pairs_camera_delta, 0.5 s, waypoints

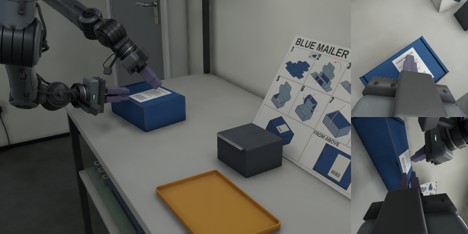R -153 -68 1253, 81 -6 58, 12 -96 -27, 11. L -59 -104 1325, 67 72 17, -18 38 -91, 0. Base. Camera 511, -4 -92 -38

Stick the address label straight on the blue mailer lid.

R: position x=+43 y=-10 z=-74 rotation rx=-3.9 ry=-2.0 rz=+5.3 grip=+39 | L: position x=-22 y=+18 z=-10 rotation rx=+0.0 ry=-0.1 rz=+0.0 | base forward=+0 left=+1 turn_left=+0.0
